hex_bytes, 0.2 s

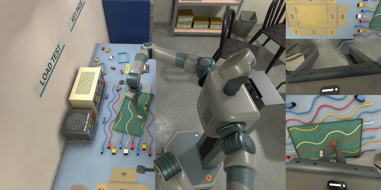R -68 1059 689, 0 100 -1, 50 1 86, 16. L 68 846 147, 0 100 0, -10 0 100, 128. Base. Camera 1119, -1 81 58, 100 1 0

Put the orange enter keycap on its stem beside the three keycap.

8F3A427FA8198109C7E5F800800800800800800000800800800
